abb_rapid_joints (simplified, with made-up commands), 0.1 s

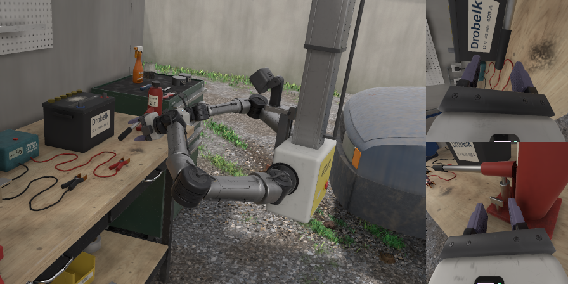R joints 112 26 -105 91 44 -12 -114, 654 37 956, 62 77 -17, 78 -63 0, 42. L joints 114 65 -88 114 52 -67 -24, 582 350 1002, 93 7 -36, -35 -14 -93, 60. Torso joints 24. Base. Camera -334 1570 1514, 41 -85 -33, -88 -46 10
T_ROB_R: MoveAbsJ [111.6,25.7,-104.6,91.2,44.4,-12.1,-113.8], v10, fine, tool0;
T_ROB_R: g_MoveTo 42.3;
T_ROB_L: MoveAbsJ [113.6,65.5,-87.5,114.0,52.3,-67.0,-24.1], v10, fine, tool0;
T_ROB_L: g_MoveTo 60.0;
Set_torso [24.0];
Set_base [0.0,0.0,0.0];

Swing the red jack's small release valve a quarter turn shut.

T_ROB_R: MoveAbsJ [111.8,23.1,-105.5,88.0,45.2,-11.0,-113.7], v150, fine, tool0;
T_ROB_L: MoveAbsJ [109.8,63.7,-88.1,110.2,49.3,-62.6,-22.1], v300, fine, tool0;
Set_base [0.0,-0.1,0.0];
